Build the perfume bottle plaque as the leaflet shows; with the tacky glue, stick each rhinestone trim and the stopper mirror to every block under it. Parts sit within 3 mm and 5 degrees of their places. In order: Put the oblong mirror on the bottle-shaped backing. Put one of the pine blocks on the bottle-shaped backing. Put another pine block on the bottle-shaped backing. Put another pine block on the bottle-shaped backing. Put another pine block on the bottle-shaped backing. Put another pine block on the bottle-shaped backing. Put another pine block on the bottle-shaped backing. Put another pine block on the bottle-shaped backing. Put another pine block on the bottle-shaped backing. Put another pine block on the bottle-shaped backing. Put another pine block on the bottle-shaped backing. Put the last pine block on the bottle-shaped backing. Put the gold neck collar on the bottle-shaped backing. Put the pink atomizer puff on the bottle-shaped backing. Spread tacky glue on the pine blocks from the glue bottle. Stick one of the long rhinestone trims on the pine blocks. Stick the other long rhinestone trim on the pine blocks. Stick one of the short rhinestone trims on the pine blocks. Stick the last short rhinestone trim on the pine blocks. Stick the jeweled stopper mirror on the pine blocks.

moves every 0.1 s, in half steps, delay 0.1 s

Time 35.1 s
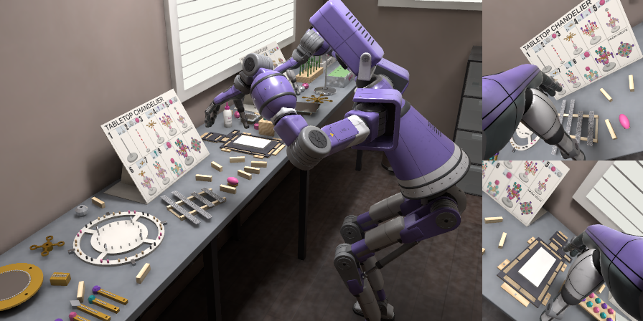C526 R539641691500600500405500530096t515488623i521606624m504606625r487607622e596609750 L490635594500600500595500470096t515512623i521394624m504394625r488393622e546630536

hold
E490499
E465497
E433494
E407491
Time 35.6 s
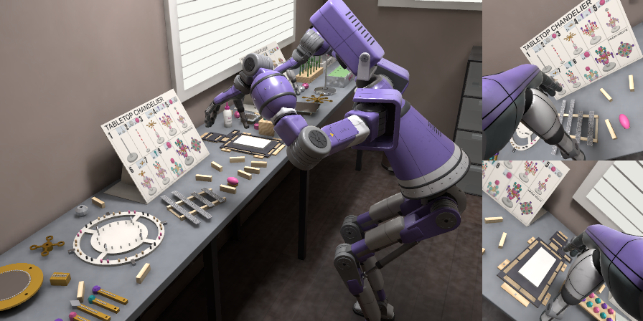C526 R539641691500600500405500530096t515488623i521606624m504606625r487607622e596609750 L490635594500600500595500470096t515512623i521394624m504394625r488393622e546630536

E397490
E409491
E437494
hold
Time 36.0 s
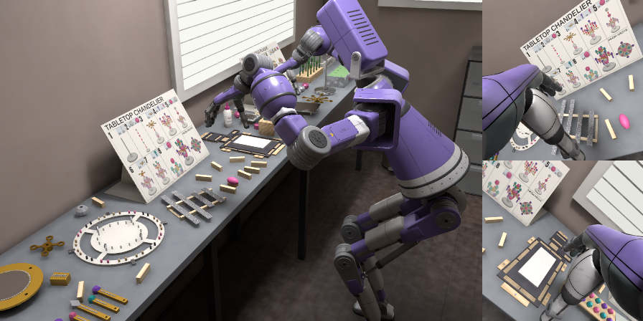C526 R539641691500600500405500530096t515488623i521606624m504606625r487607622e596609750 L490635594500600500595500470096t515512623i521394624m504394625r488393622e546630536

hold
hold
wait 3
E501500
E512500
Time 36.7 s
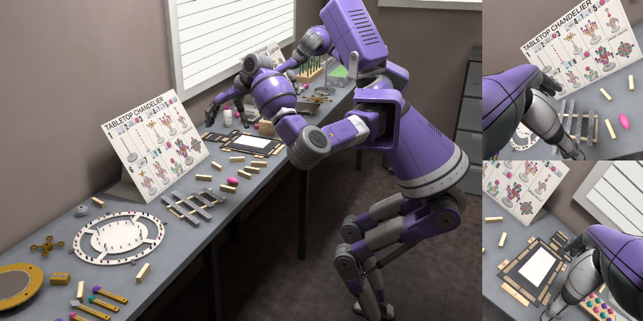C526 R539641691500600500405500530096t515488623i521606624m504606625r487607622e596609750 L490635594500600500595500470096t515512623i521394624m504394625r488393622e546630536

E534499
E565498
E598497
E626496
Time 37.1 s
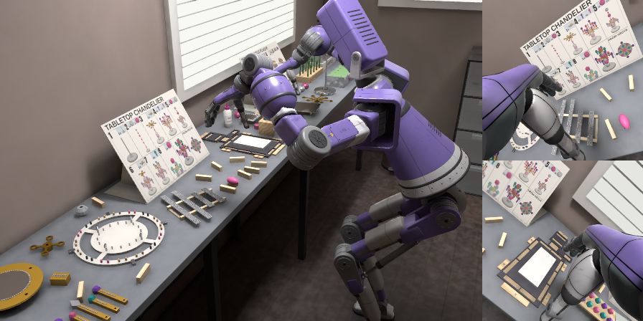C526 R539641691500600500405500530096t515488623i521606624m504606625r487607622e596609750 L490635594500600500595500470096t515512623i521394624m504394625r488393622e546630536

E645495
E653495
E652495
E641496
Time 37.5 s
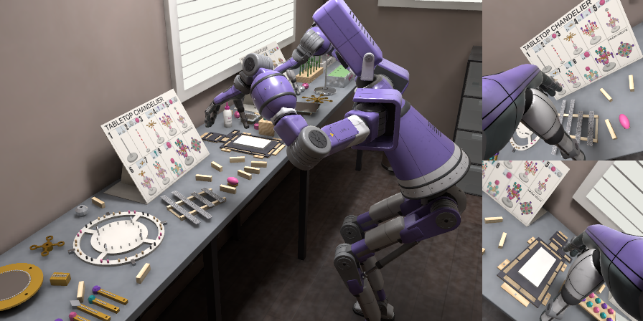C526 R539641691500600500405500530096t515488623i521606624m504606625r487607622e596609750 L490635594500600500595500470096t515512623i521394624m504394625r488393622e546630536

E620497
E590498
E554498
hold
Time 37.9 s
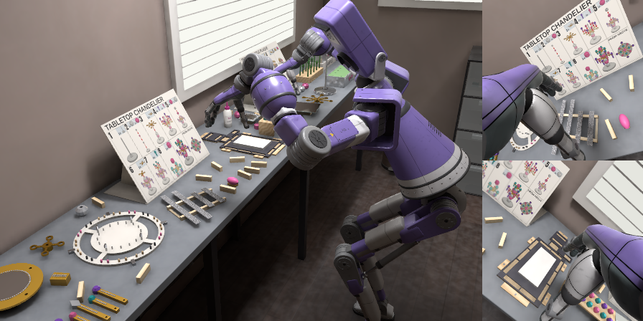C526 R539641691500600500405500530096t515488623i521606624m504606625r487607622e596609750 L490635594500600500595500470096t515512623i521394624m504394625r488393622e546630536

hold
hold
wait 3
E499500
E484501
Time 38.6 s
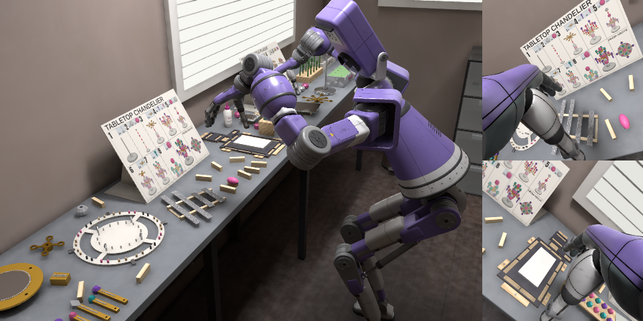C526 R539641691500600500405500530096t515488623i521606624m504606625r487607622e596609750 L490635594500600500595500470096t515512623i521394624m504394625r488393622e546630536

E456503
E421505
E394506
E382506
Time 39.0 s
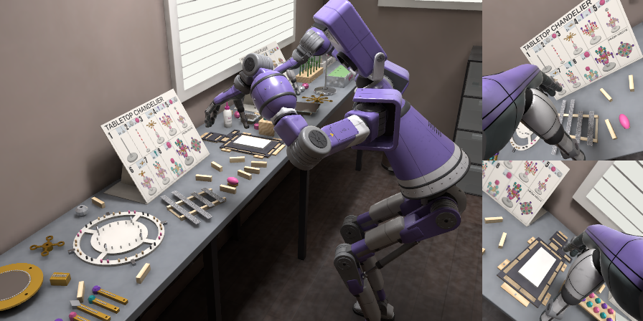C526 R539641691500600500405500530096t515488623i521606624m504606625r487607622e596609750 L490635594500600500595500470096t515512623i521394624m504394625r488393622e546630536

E388506
E412505
E446503
hold
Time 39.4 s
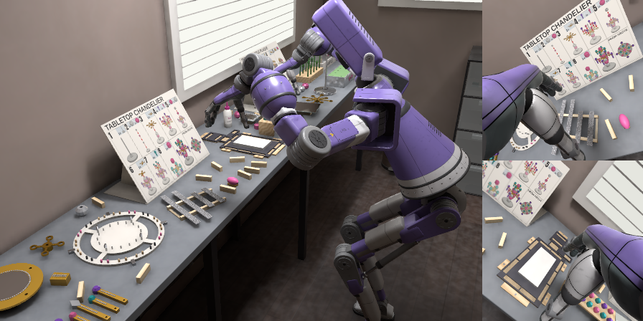C526 R539641691500600500405500530096t515488623i521606624m504606625r487607622e596609750 L490635594500600500595500470096t515512623i521394624m504394625r488393622e546630536

hold
hold
hold
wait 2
R500502500e494510500 L500502500
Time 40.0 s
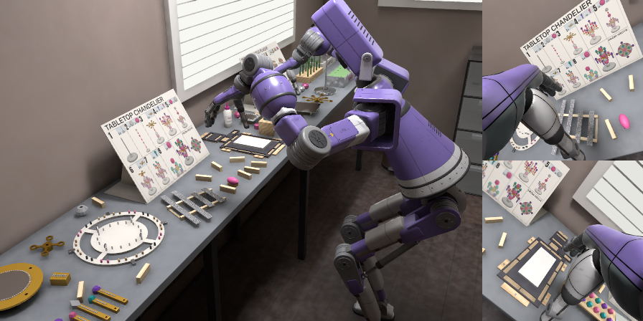C526 R539641691500600500405500530096t515488623i521606624m504606625r487607622e596609750 L490635594500600500595500470096t515512623i521394624m504394625r488393622e546630536

R500514500e475548500 L498514501e487532511
R498530501e455590498 L498530501e474564523
R496542501e448608494 L498544501499500498500e472578524
R498542501e450604489 L498540501e474574523
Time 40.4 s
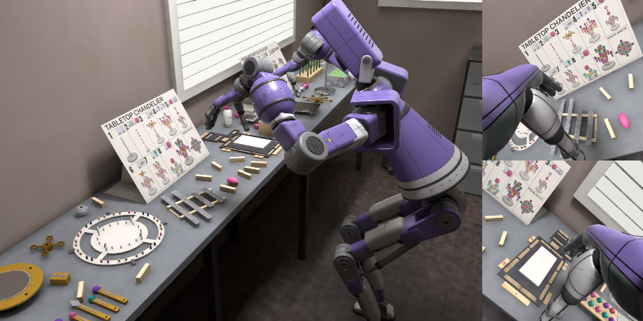C526 R539647691500600500405500530096t515488623i521606624m504606625r487607622e588625750 L489641594500600500595500470096t515512623i521394624m504394625r488393622e543641539

R502532499e456586487 L502530499e476562524
Re474546490 Le483538520
R502502499 L502502499
hold
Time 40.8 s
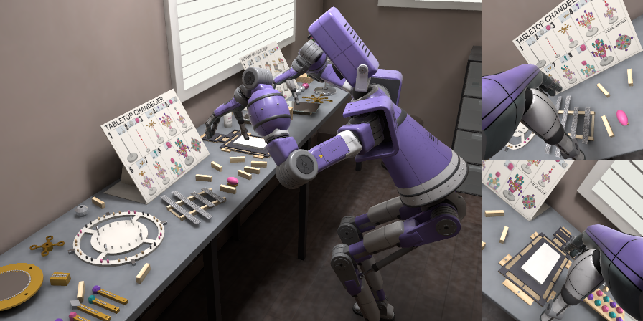C526 R539651691500600500405500530096t515488623i521606624m504606625r487607622e582637748 L490644594500600500595500470096t515512623i521394624m504394625r488393622e539650543

hold
hold
hold
L500500500501500502500 B500499500
B499496500
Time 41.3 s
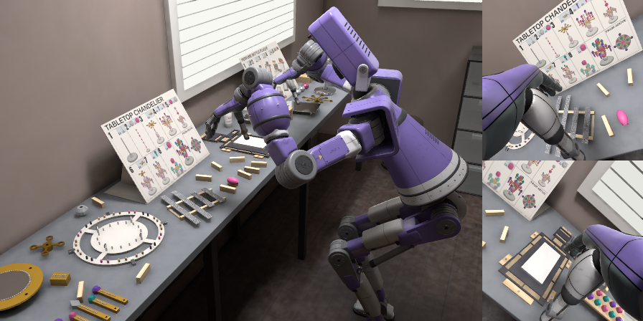C526 R539651691500600500405500530096t515488623i521606624m504606625r487607622e582636748 L490644594500600500595500470096t515512623i521394624m504394625r488393622e539650543

B497493501
B496490502
B495487502
R500500500 B494484502
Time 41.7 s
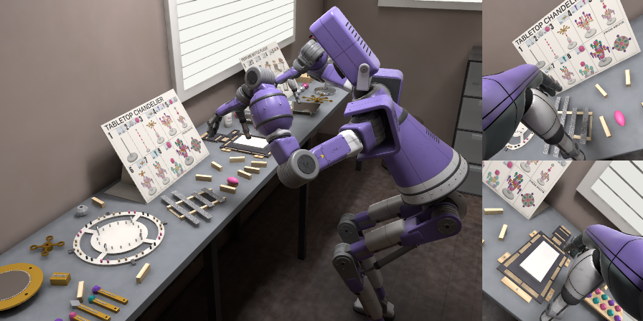C526 R542651694500600500405500530096t515488623i521606624m504606625r487607622e584636751 L493644597500600500596500470096t515512623i521394624m504394625r488393622e542650546

B493481502
B492479503
B491476503
B490473503
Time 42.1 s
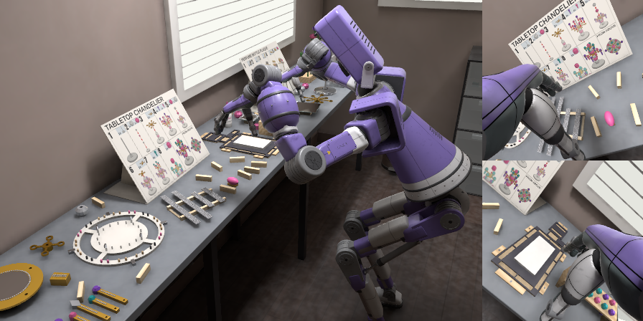C526 R547651701500600500404500529096t515488623i521606624m504606625r487607622e589636759 L499644603500600500596500471096t515512623i521394624m504394625r488393622e549650552

B489471503
B488470504
B488469504
B487466505
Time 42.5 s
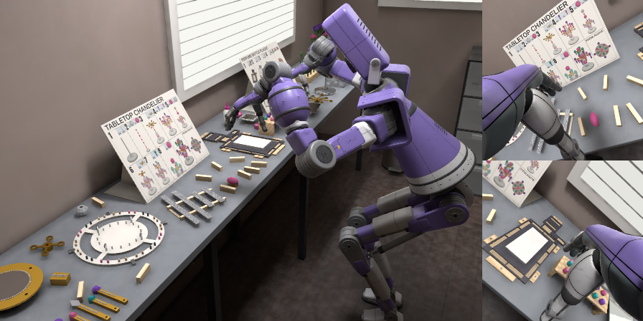C526 R555651711500600500404500528096t515488623i521606624m504606625r487607622e597636769 L508644613500600500596500472096t515512623i521394624m504394625r488393622e559650563

B487465505
B486463505
B486463504
B485461505
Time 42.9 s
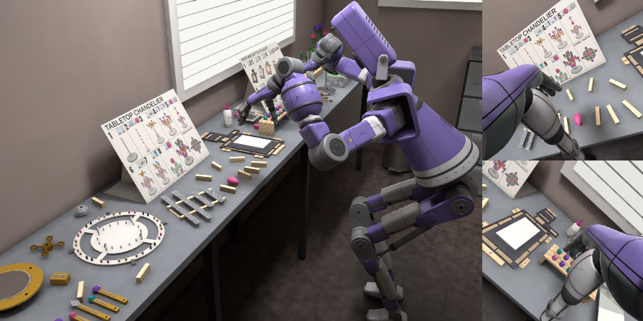C526 R564651722500600500404500527096t515488623i521606624m504606625r487607622e605636782 L517644623500600500596500473096t515512623i521394624m504394625r488393622e570650575

B485460505
B485461505
B485461505
B485461505
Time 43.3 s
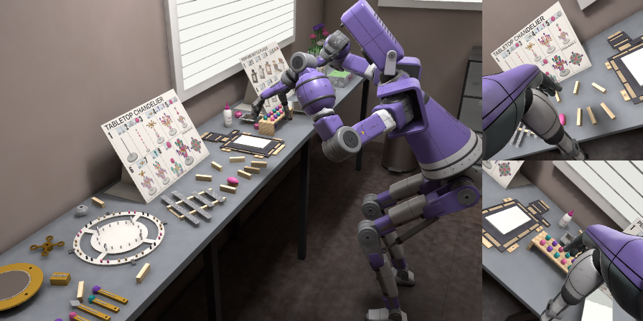C526 R575651736500600500403500525096t515488623i521606624m504606625r487607622e614636796 L530644637500600500597500475096t515512623i521394624m504394625r488393622e582650588

B486460505
B486461505
B486463505
B486464504
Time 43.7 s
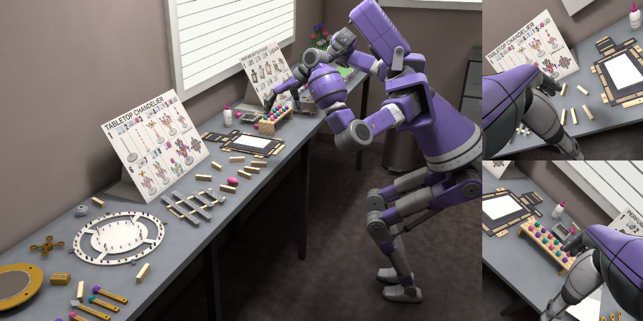C526 R584651750500600500403500524096t515488623i521606624m504606625r487607622e623636810 L541644650500600500597500477096t515512623i521394624m504394625r488393622e594650602

B486465504
B487465504
B488467505
B489469504
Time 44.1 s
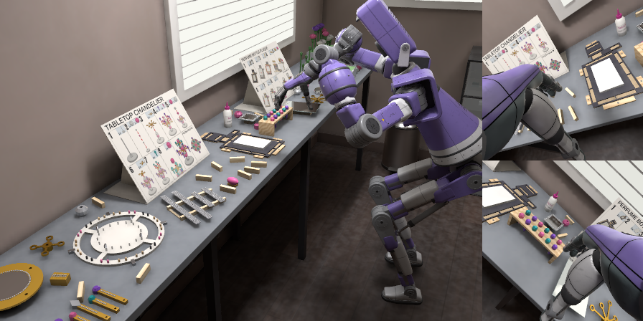C526 R592651760500600500403500523096t515488623i521606624m504606625r487607622e631636822 L550644660500600500597500478096t515512623i521394624m504394625r488393622e604650614

B489472504
B490475503
B491477503
B492479502
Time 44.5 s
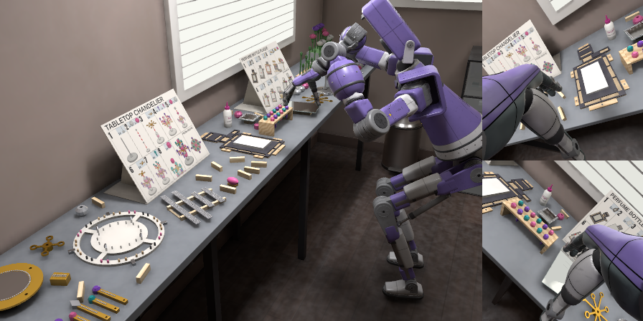C526 R599651771500600500402500522096t515488623i521606624m504606625r487607622e636636832 L558644670500600500598500479096t515512623i521394624m504394625r488393622e612650623

B493482502
B494485502
B496488502
B497491501
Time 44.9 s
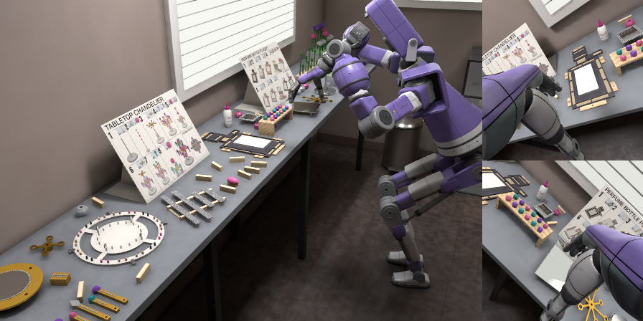C526 R603651776500600500402500521096t515488623i521606624m504606625r487607622e640636837 L562644675500600500598500479096t515512623i521394624m504394625r488393622e617650628

B498494501
B499496501
hold
hold
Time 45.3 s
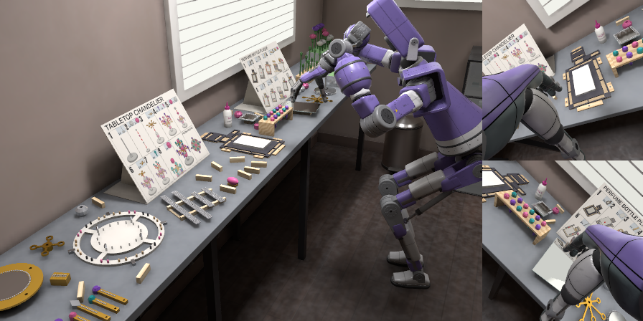C526 R603651778500600500402500521096t515488623i521606624m504606625r487607622e640636839 L564644676500600500598500480096t515512623i521394624m504394625r488393622e618650630

hold
hold
hold
hold
Li499500500m500507500r500502500
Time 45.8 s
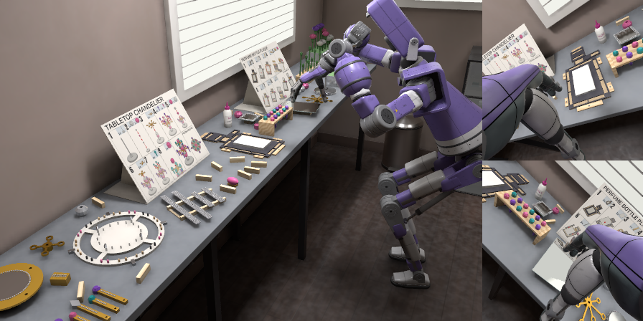C526 R603651778500600500402500521096t515488623i521606624m504606625r487607622e640636839 L564644676500600500598500480096t515512623i521394624m504394625r488393622e618650630

Li497500500m500533494r500520501
Li495500500m501555473r501552487
Li495500500m502551457r502562457
Lm502528461r502542447
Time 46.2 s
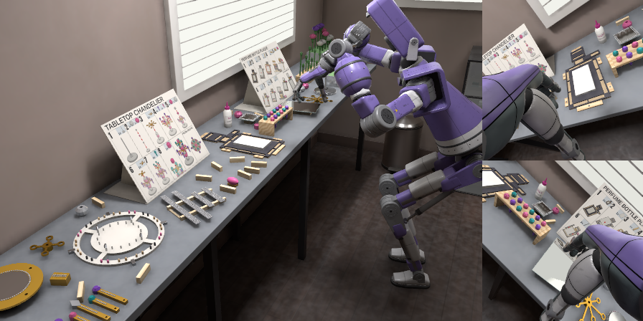C526 R603651778500600500402500521096t515488623i521606624m504606625r487607622e640636839 L564644676500600500598500480075t515512623i516395624m505448600r488446607e618650630

Lr502514461
Lm500502492r501502487
Lm500500495r500500495
Lm500500496
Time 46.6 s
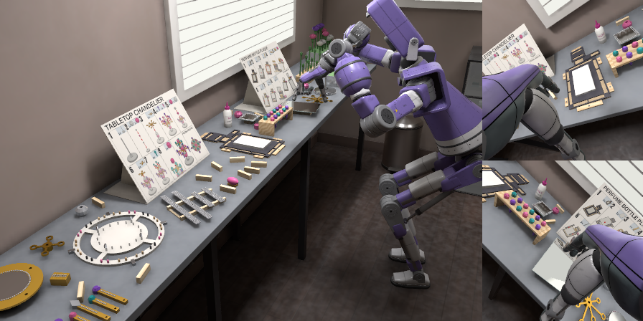C526 R603651778500600500402500521096t515488623i521606624m504606625r487607622e640636839 L564644676500600500598500480072t515512623i515395624m506457576r490461568e618650630

Ri499500500m500496500
Ri497500500m500476497r500484501
Ri496500500m501449480r500456492
Ri495500500m502445456r502438465
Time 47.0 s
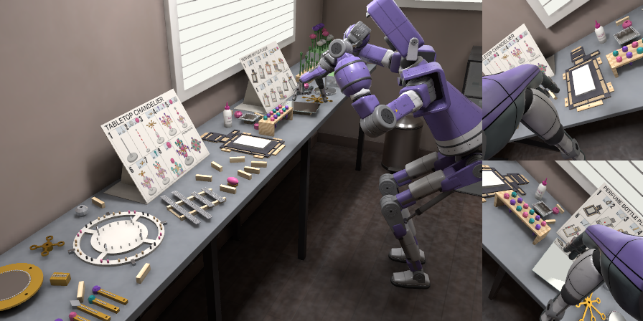C526 R603651778500600500402500521089t515488623i518606624m504579621r487587622e640636839 L564644676500600500598500480072t515512623i515395624m506457575r490460566e618650630

Rm502466457r503453448
Rm501488474r502479458
Rm500497492
Rm500499495r500499493
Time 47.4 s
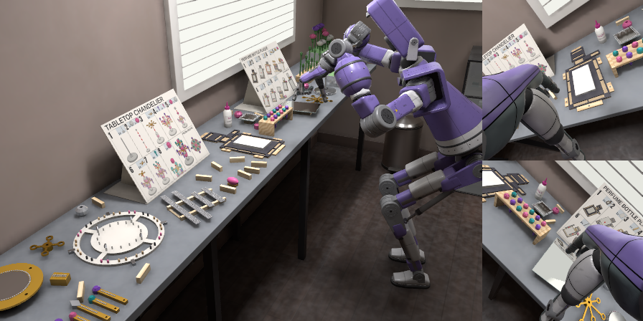C526 R603651778500600500402500521072t515488623i515605624m506544579r490540570e640636839 L564644676500600500598500480072t515512623i515395624m506457575r490460566e618650630

Rr500501496
Rt500501500i500496501r500501497 Lt500499500i500504501
R484510514500494500500t500506502i500488502e518502517 L505508522500496500500t500494502i500512502e495496505
R462524531500486500500t500512501i500483497e542502534 L509518553500490500500t500488501i500517497e490490508
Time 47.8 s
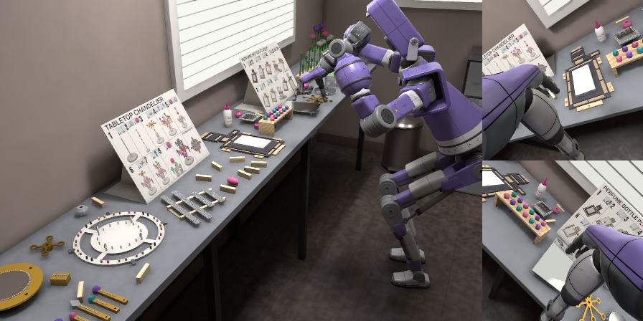C526 R602652779500600500402500519067t515489623i515600625m506543575r490540566e642637840 L564645678500600500598500481067t515511623i515400625m506457575r490460566e618650630

R441536547500480500500t500514501i500486495e556508541 L514528583500486500500t500486501i500514495e481480516
R429542558500476500500t500511498i500490490e551522536 L519534596500484500500t500489498i500510490e474476524
R423548561498472502500t500509493e538542527 L520538602500482500500t500491493e465470538
R423550561498472502500t500506492i500497494e526548517 L520538604502482500500t500494492i500503494e461466547
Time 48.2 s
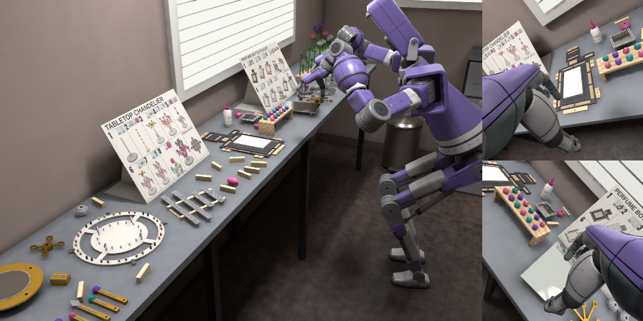C526 R586662791501600500400501499041t516507621i515583615m506543575r490540566e651641847 L568653700500600500600500494041t516493621i515417615m506457575r490460566e612645636

R423548561500474502500 L518536604502482500500e457464558
R421548562500472502500t500503495i500500499 L521536606502482500500t500497495i500500499e456456571
R423548561500472502500t500506499i501495499m500500499r500500499 L520536602500482500500t500494499i501505499m500500499r500500499e459458574
R422550564500472502500t500502496i500501500r501500500 L520538604500482500500t500498496i500499500e462452588
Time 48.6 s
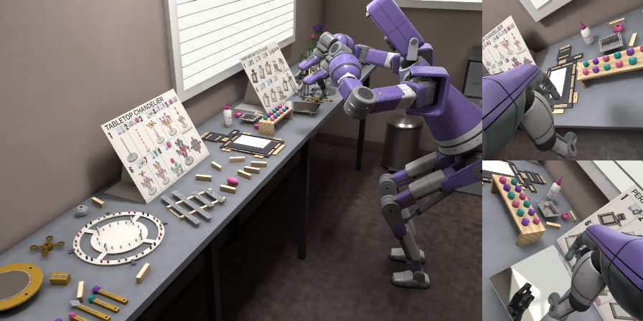C526 R571671803501600500402501481036t516511615i515581613m506544574r490540566e652648848 L572660720500600500600500507036t516489615i515419613m506457574r490460566e602636651

R425554559500472502500i500501500 L518538603502482500500i500499500e469450593
R426562557498472502500 L518538604502482500500e475446602
R439562548498476502500 L520536602500482500500m500500501r500500501e485444612
R453558539500480502500r499500500 L520536602500482500500e494448616
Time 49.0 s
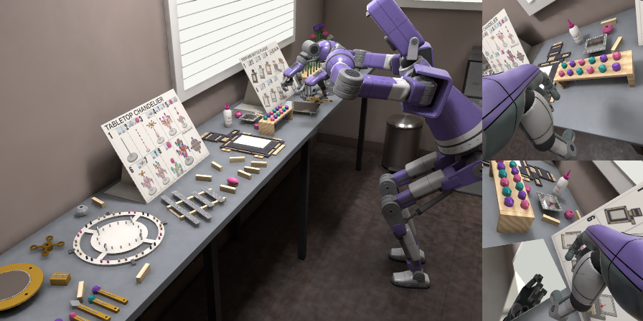C526 R556683815501600499408500462036t516512612i515582613m506543574r491540566e647652844 L576668743500600500598500520036t515488612i515418613m506457574r490460566e597624673

R472542522502486502500m500500501 L519536600502482500500e503460618
R486516509 L520534604502482500500e506486622
L519542600500482500500e507518617
L519552596500482500500e512532614
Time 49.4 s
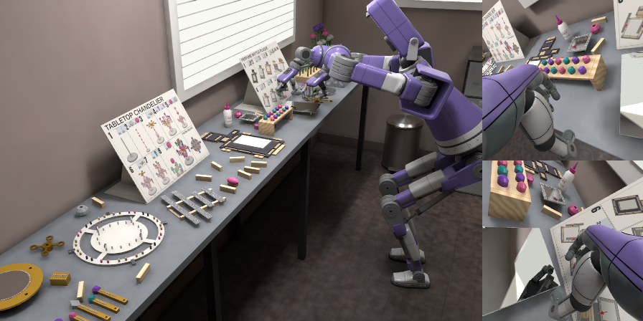C526 R552688818500600500410500456036t516512612i515582613m506543575r490540566e644655841 L580678768501600499593500536036t515488612i515418613m506457575r490460566e598621699

Re502500502 L516556583502484502500e515546597
L514556565502486502500
L508540539502490502500
L503516516
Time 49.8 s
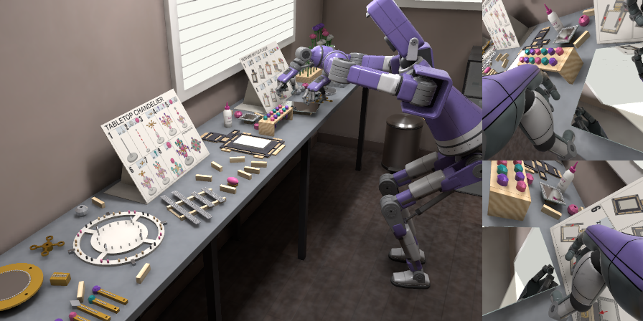C526 R552688818500600500410500456036t516512612i515582613m506543575r490540566e644655841 L583688780500600500590500544036t515488612i515418613m506457575r490460566e601630716

L500504502500500500500
hold
hold
R500516500 L500514498e496520499
R500536500 L498536498e493540495
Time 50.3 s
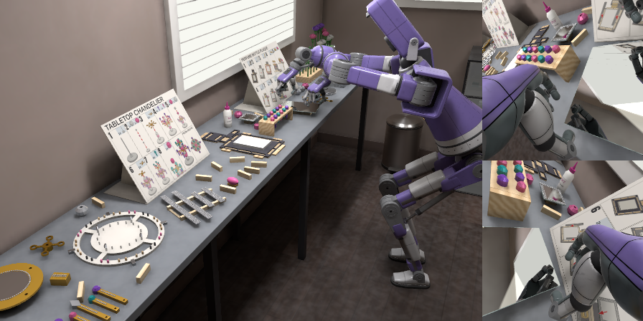C526 R552688818500600500410500456036t516512612i515582613m506543575r490540566e644655841 L583688780500600500590500544036t515488612i515418613m506457575r490460566e601632717

R500544500 L498544498e496538499
R500540500 L500540498e498528498
R502534500 L502534498e498526498
R502530500 L500530500e498528498
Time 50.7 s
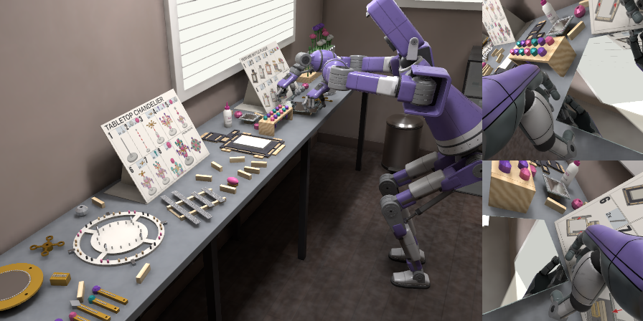C526 R552697818500600500410500456036t516512612i515582613m506543575r490540566e645659841 L583697779500600500590500544036t515488612i515418613m506457575r490460566e600639716

R500520500 L500518500e500518500
hold
R500500500
L500502500
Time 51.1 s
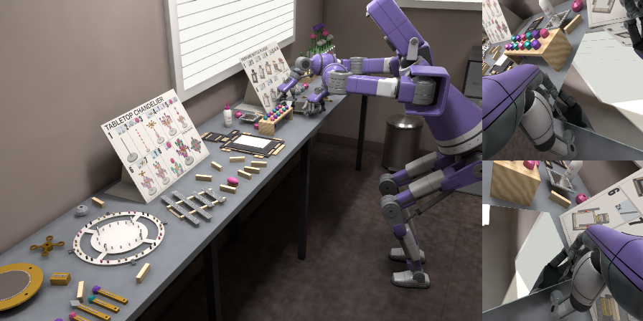C526 R552701818500600500410500456036t516512612i515582613m506543575r490540566e646660841 L583700779500600500590500544036t515488612i515418613m506457575r490460566e600642716

hold
hold
R503500495 L497500507
R504500489 L494500511
R505500487 L495500513
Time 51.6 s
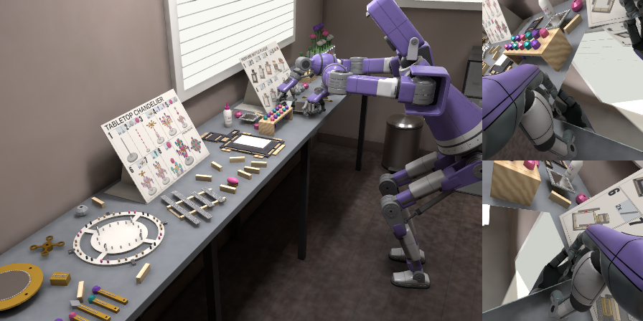C526 R553701817500600500410500456036t516512612i515582613m506543575r490540566e646660841 L582701780500600500590500544036t515488612i515418613m506457575r490460566e600642718

R507500486 L495500513
R508500488 L493500514
R506500489 L494500511
R502500491 L495500507
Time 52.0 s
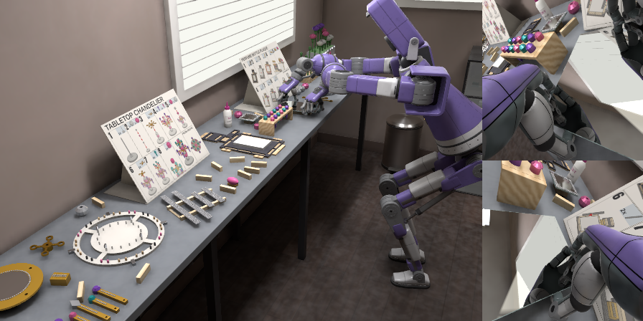C526 R554701814500600500410500456036t515512612i515582613m506543575r490540566e647660842 L581701783500600500590500544036t515488612i515418613m506457575r490460566e601642720

hold
hold
L500498500
Rt500502497 Lt500498497
Rt500503500i500496500m500500499r500500499 Lt500496500i500503500m500500499r500500499
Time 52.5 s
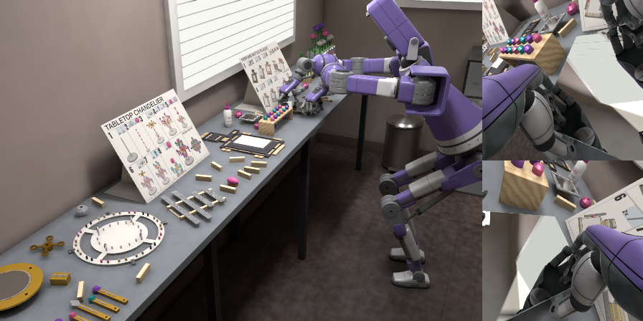C526 R554701814500600500410500456036t515512611i515583614m506543575r490540566e647660842 L581701784500600500590500544036t515488611i515418613m506457575r490460566e602642720

Rm500500497r500500497 Lm500500497r500500497
Rt500503501i500496499 Lt500497501i500503499
Rm500500497r500500497 Lm500500497r500500497
Rm500500497r500501497 Lm500500497r500499498
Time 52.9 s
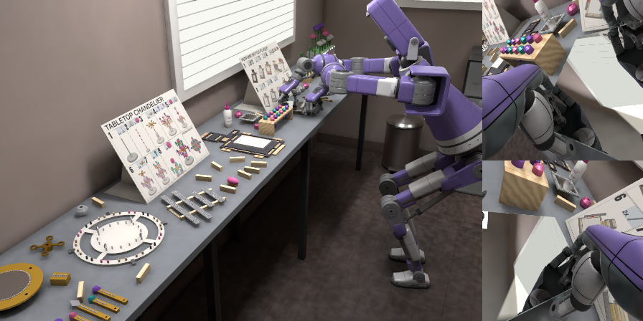C526 R554701814500600500410500456032t515514612i515580613m506544572r490540563e647660842 L580701784500600500590500544032t514486612i515420613m506457572r490460563e602642720

Rm500500497 Lm500500497r500499498
Lr500499498
hold
L500498500
R500492500 L500492500t501499499
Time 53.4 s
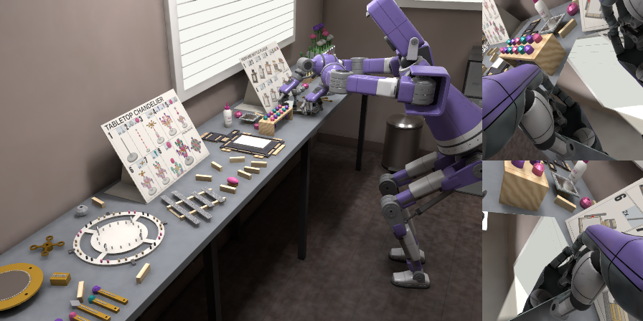C526 R554701814500600500410500456032t515515612i515580613m506544569r490541561e647660842 L580700784500600500590500544032t514486612i515421613m506457569r490459561e602642720

R500482500 L500482500
R502472500 L500472500
R502464500 L500464500
R500450500 L500452500
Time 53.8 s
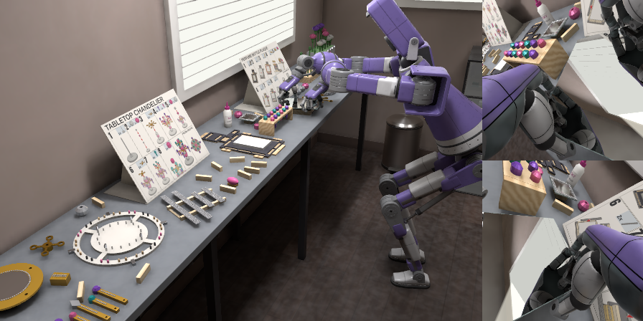C526 R554695814500600500410500456031t515515612i515579613m506544569r490541561e646658842 L580695784500600500590500544031t515485611i515421613m506457569r490459561e601639720

R500438500 L500440500
R500430500 L500432500e503458495
R500434500 L500434500e506454499
R500440500 L498440500e507452496
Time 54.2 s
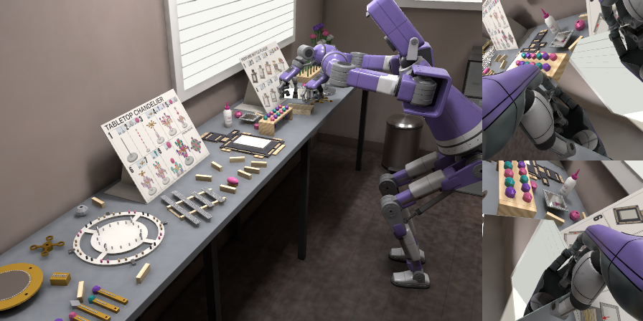C526 R554682814500600500410500456031t515515612i515579613m506544569r490541561e645652842 L581681784500600500590500544031t515485611i515421613m506457569r490459561e602631720

R500450500e493488497 L500450500e508456500
R500472500e496488499 L500472500e506474499
R500488500
hold
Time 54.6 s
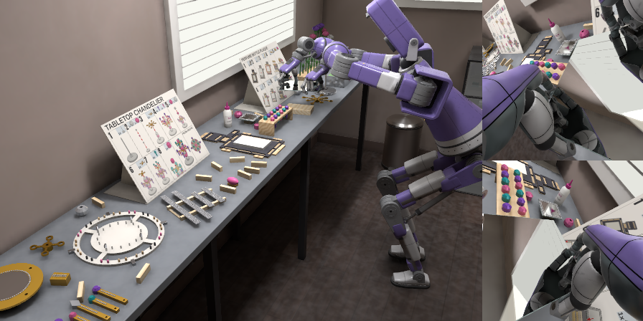C526 R554674814500600500410500456031t515515612i515579613m506544569r490541561e643649842 L580675784500600500590500544031t515485611i515421613m506457569r490459561e603625720

hold
hold
B503503500
B507509500
B512516500
